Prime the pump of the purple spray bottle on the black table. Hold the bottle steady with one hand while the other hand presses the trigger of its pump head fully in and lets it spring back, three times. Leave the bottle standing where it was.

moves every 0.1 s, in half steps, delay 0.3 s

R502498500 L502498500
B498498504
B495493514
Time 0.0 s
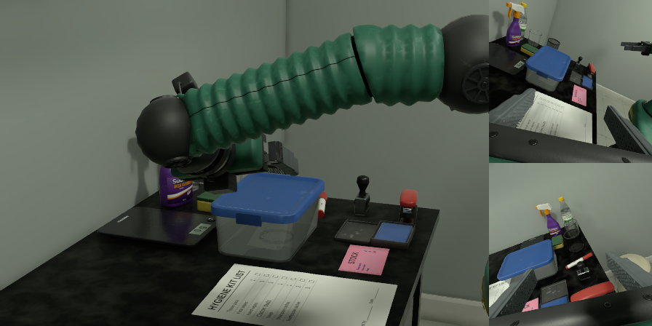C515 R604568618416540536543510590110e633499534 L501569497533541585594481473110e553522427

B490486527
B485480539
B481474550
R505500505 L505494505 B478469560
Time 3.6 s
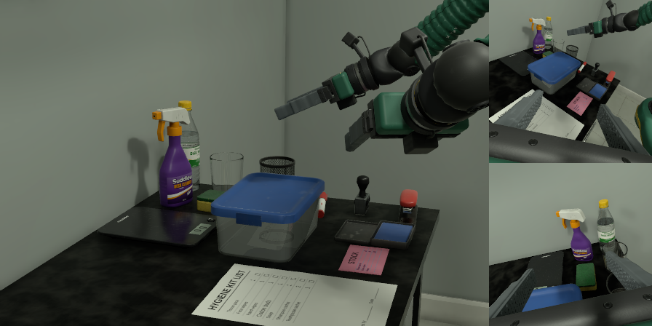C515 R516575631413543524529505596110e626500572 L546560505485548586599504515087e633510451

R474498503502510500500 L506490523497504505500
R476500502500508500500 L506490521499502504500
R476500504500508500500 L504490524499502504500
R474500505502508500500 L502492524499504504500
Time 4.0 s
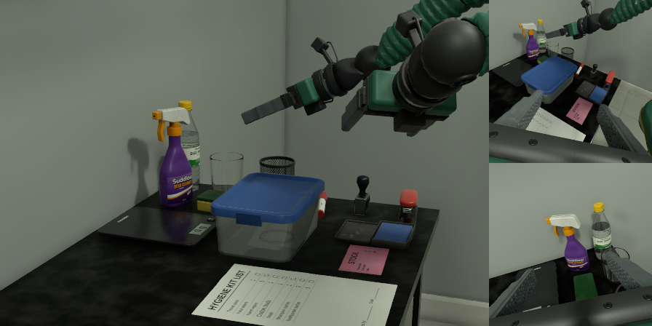C515 R503577633417544536541504591110e617502577 L547557517486550585599511509087e634509456

R467500506502510500500 L503490528497504505500
R451502509502514500500 L504486542495504507500
R437502512504518499500 L504484556496506509500
R431502513504520499500 L505484560496508509500
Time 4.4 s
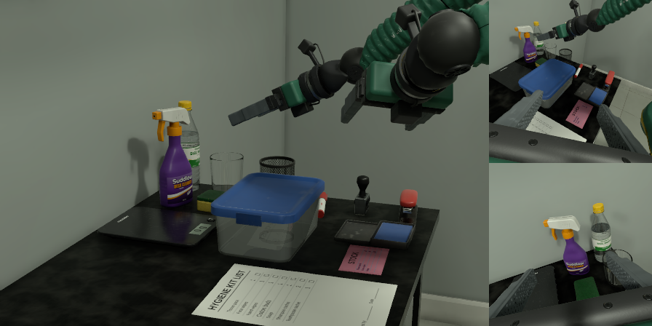C515 R497578634420544540546503589110e609504573 L547556522487551585599514507087e634508458

R431502511504520499500 L505484558496506509500
R441502509504520499500 L506482554496506509500
R451502509502516500500 L506484546496506509500
R470502505502510502500 L505490528
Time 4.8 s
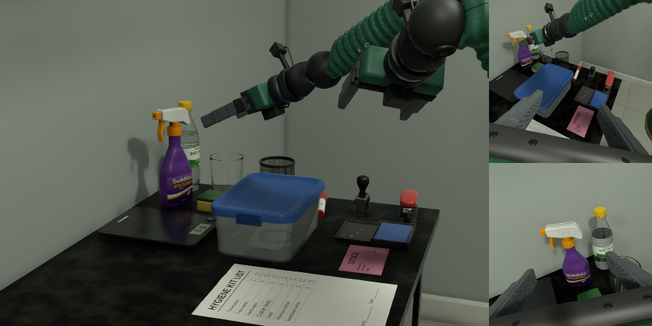C515 R484580637426545551557501582110e592512561 L548553534488554584598520501087e633508461

R491500504
hold
hold
hold
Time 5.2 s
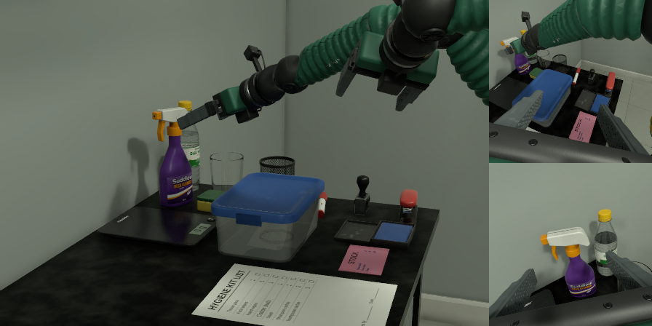C515 R474581639432544558565500576110e580522555 L548551543488555583597524498087e632508465

hold
R504496499 L504496497
R506494499 L506494497
hold
hold
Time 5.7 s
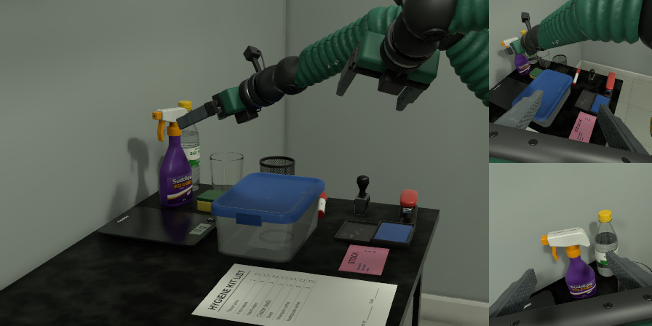C515 R474581639431544558565500576110e579522554 L548551542488555583597524498087e632508465

hold
R495522505495500495500
R488550512492500491500
R484574521490500488500
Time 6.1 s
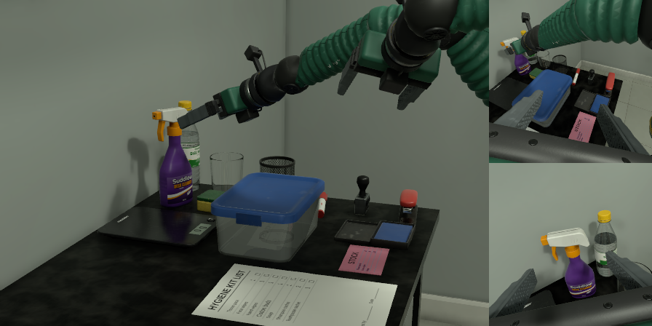C515 R475581639431544558565500576110e579522554 L549551542488555583597524498087e633508465

R478586524487500486500e469532573
R474590527487500486500e469540585
R471586530490500488500e472548591
R469574532492500491500e473556586
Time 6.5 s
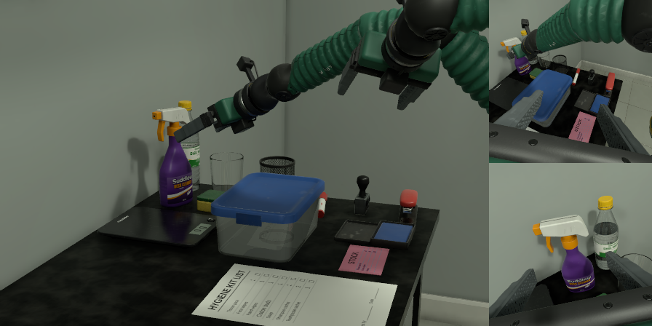C515 R472591641434550556565500576110e576525561 L549551542488555583597525498087e633508465

R467560532495500495500e476562571
R467546528
R470536526498498500500
R477524520
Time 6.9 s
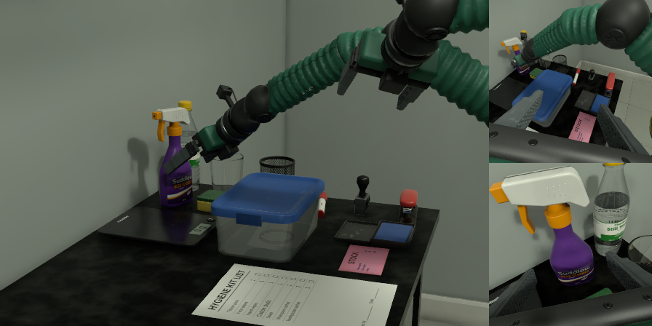C515 R465610648440560553566499576110e569535579 L549551542488555583597525498087e633508465

R484514515
R493504505
R500498502500500502500
hold
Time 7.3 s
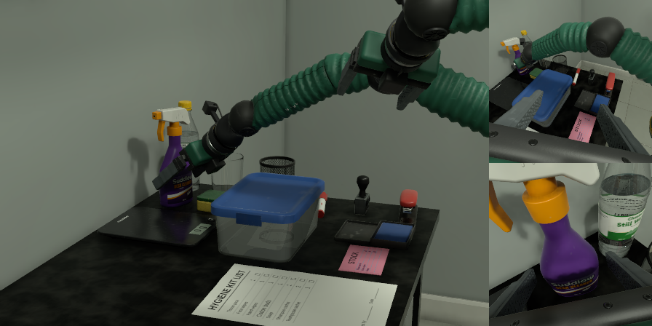C515 R459619654441562551565499576110e566547589 L548551542488555583597524498087e633508465

R502496498500500502460
R502496498500500500460
R502496498500500500460
R504494499500500500460
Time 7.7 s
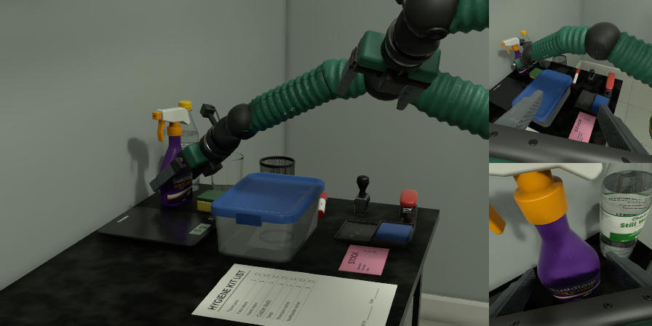C515 R457620655441562551565500576110e565550590 L549551542488555583597524498087e633508465

R504494499500500500490
R504494499500500500490
R504494499500500500490
hold
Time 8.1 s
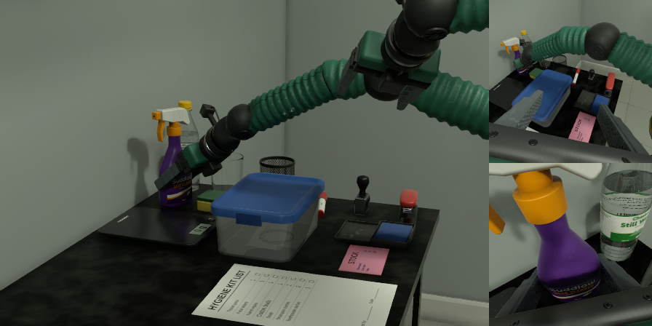C515 R457621655441562551565500576080e565550590 L549551542488555583597524498087e633508465

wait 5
R504492497
hold
hold
R507472493
R512452490500498502500
R520430478502492502500
R534420465502484502500
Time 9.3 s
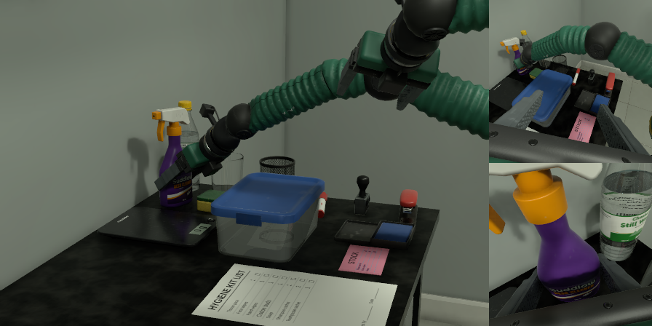C515 R457620655441562551565500576080e565549590 L548551542488555583597524498087e633508465

R546422451500476502500
R555432443498468500500
R556438439500464498500
R556440437500464500500
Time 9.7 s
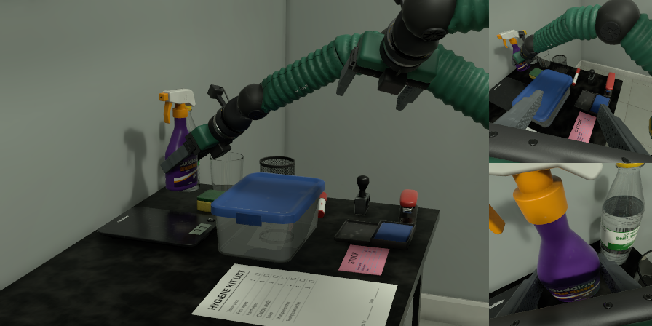C515 R462607650436561547559500581080e571537588 L548551542488555583597524498087e633508465

R555448435498464500500
R555454433498462500500
R555460435500462500500
R555466435500464500500
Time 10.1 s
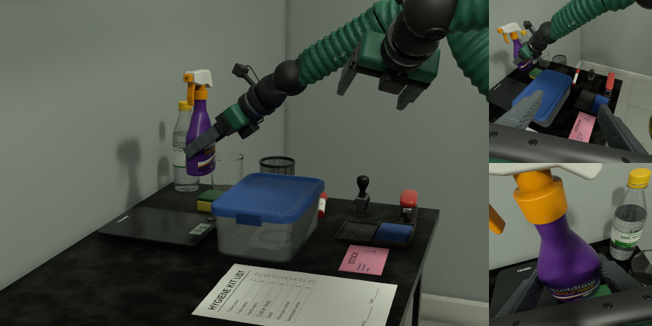C515 R474596637427561529537500593080e588520593 L548551542488555583597524498087e633508465

R553472433498464502500
R553478433498462502500
R553484435498462500500
R554488437498462500500
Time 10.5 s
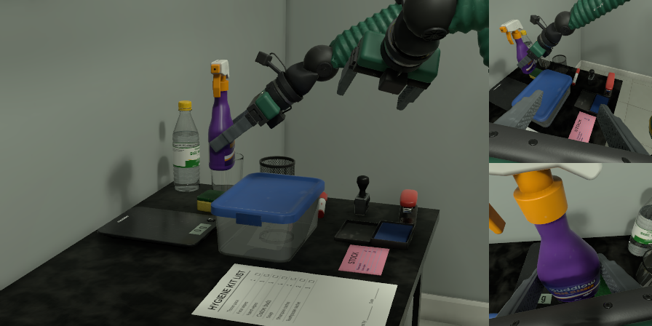C515 R485590623422562510511499599080e608516605 L549551542488555583597524498087e632508465

R553490435498462502500
R553490435496464503500e547558556
R555492435498464500500e540558550
R555492435498464500500e533562547
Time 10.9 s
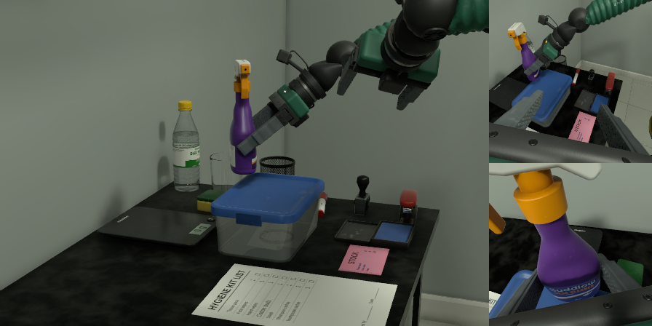C515 R496589610423562488484499599080e623522619 L548551542488555583597524498087e632508464

R555492435498462502500e528562544
R558492437498462502500
R559492436498464500500
R558492437498464500500
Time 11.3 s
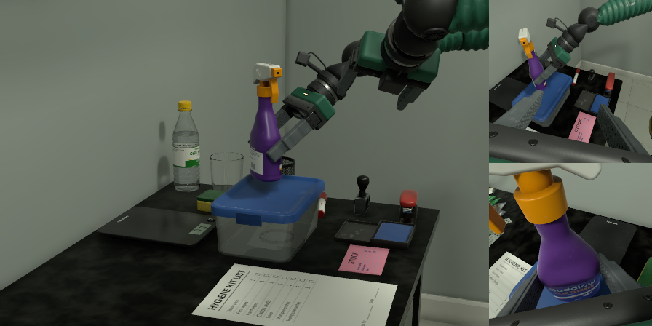C515 R508589597428562469459499591080e633533629 L548551542488555583597524498087e632508464

R557492435498464500500
R559494436498464500500
R561494436498462500500e494562523
R560492438498464500500e488560521
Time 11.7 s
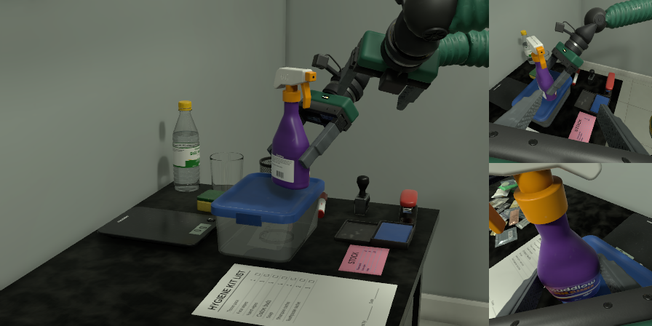C515 R519589583439562451437499577080e637544635 L549551542488555583597524498087e632508464

R558492441498464500500e483554517
R557492443498466500500e476556515
R550492450498470500500
R545494455498474500500
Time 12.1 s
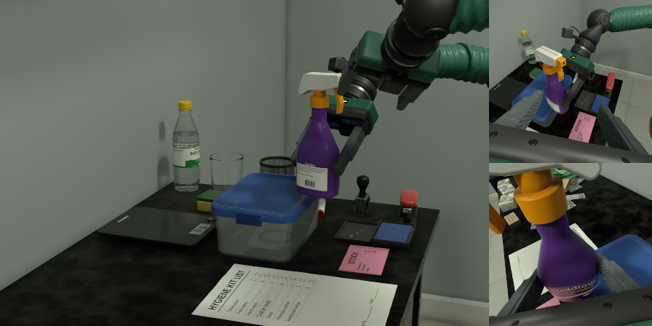C515 R531589571454562437419499558080e636555639 L548551542488555583597524498087e632508464

R538492463498478500500
R531492470498482500500
R519494482
R509494492498496500500
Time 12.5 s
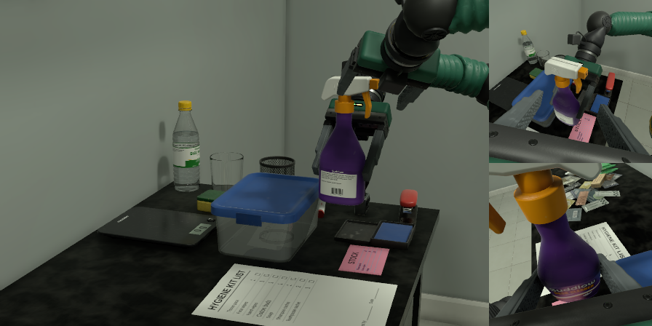C515 R541589560468562428408500540080e632563641 L548551542488555583597524498087e632508464

hold
hold
hold
hold
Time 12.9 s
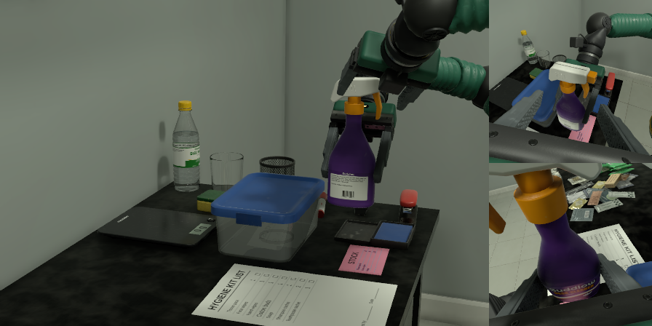C515 R544589557473562426406500534080e631564642 L548551542488555583597524498087e632508464

hold
R502496500
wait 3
L500514520500498502500
L496532543502498502500
L495542560502498502500
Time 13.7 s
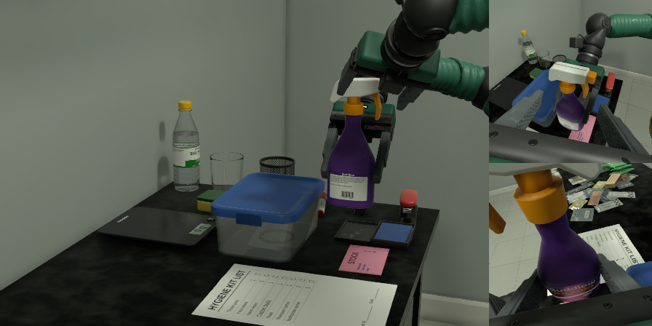C515 R544589557473562426406500534080e630565642 L548551542488555583597524498087e632508464

L493544562502496502500
L494540558
L495530550502498502500
L497522539
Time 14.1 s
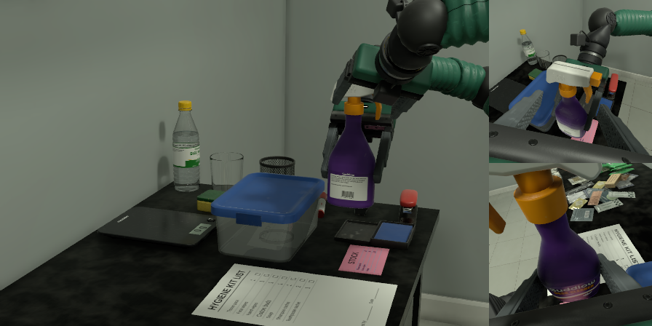C515 R544589557473562426406500534080e630565642 L547557550487554583597525499087e629509466

L499514529
L501506514
hold
hold
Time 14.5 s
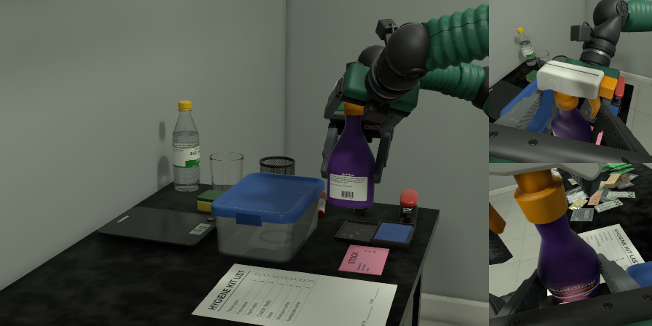C515 R544589557473562426406500534080e630565642 L545565561486553584597525501087e624513469

L504496497500500502460
L504496499500500502460
L504496499500500500460
L500494498500500500469
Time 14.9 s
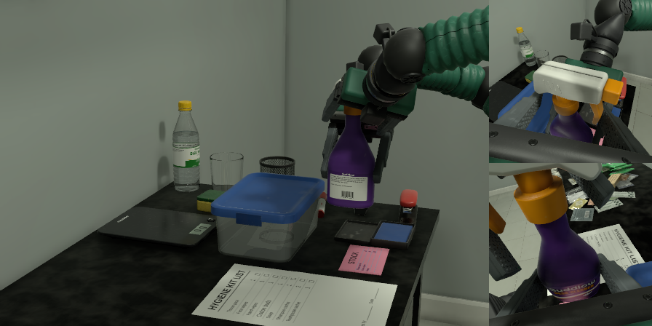C515 R544589557473562426406500534080e630565642 L545566563485553584597526501087e623513469

L504494499500500500500
hold
L506496499500500500531
hold
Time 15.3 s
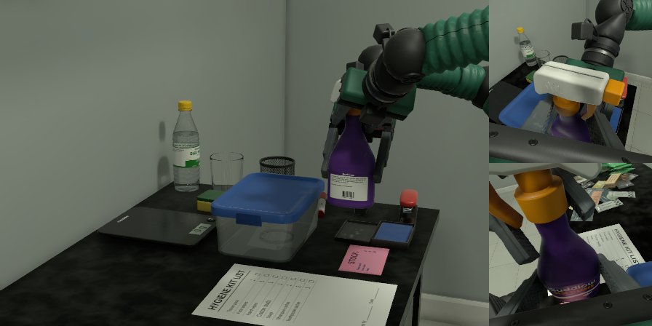C515 R544589557473562426406500534080e631564642 L545566563485553584597526501049e623513470

hold
hold
L504496497
L504496497500500500460
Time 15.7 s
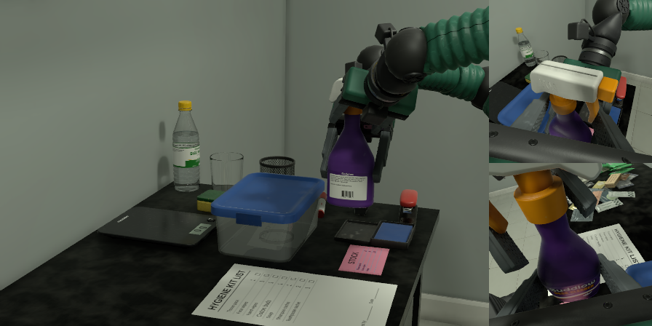C515 R544589558474561426406501534080e630565642 L545566563485553583597526501071e623513470

L504496497500500500460
L502496498500500500463
hold
hold
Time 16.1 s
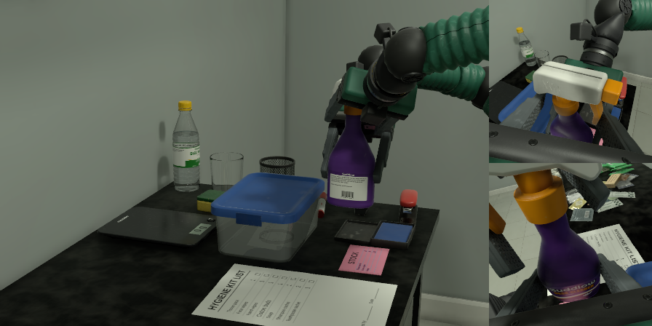C515 R544589557473562426406500534080e630565642 L545566563485553583597526501072e623513470

hold
L506496499500500500531
hold
hold
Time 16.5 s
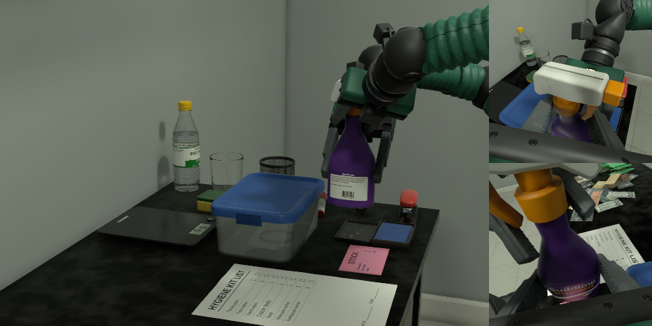C515 R544589557473562426406500534080e631565642 L545566563485553583597526501049e623513470

hold
hold
hold
L504496497502500500460
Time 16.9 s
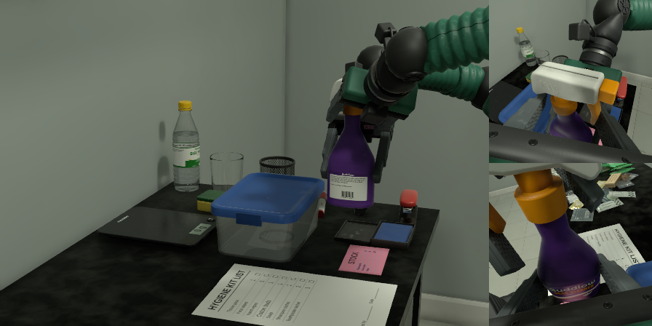C515 R544589557473562426406500534080e630565642 L545566563485553583597526501080e623513470

L504496497502500500460
L504496497500500500461
L500494498
hold
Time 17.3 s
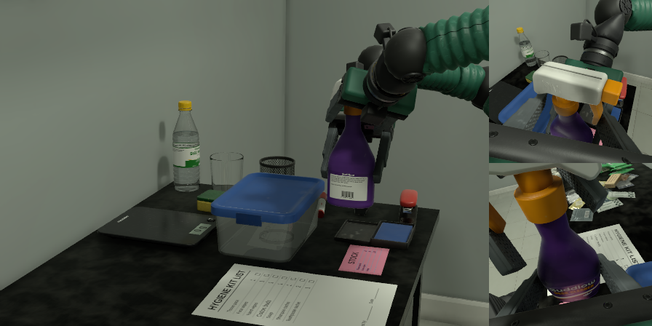C515 R544589557473562426406500534080e630565642 L545566563485553584597526501068e623513469

hold
hold
hold
L506496499500502500537
